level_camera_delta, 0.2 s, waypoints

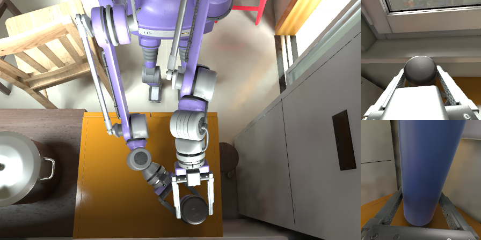R 64 938 -48, 72 27 -64, -66 -1 -75, 73. L 56 765 -43, 8 53 -84, -99 0 -10, 73. Camera 1003, 2 97 26, 100 -2 0

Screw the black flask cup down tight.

R500500499501500499490 L500502499500521500490
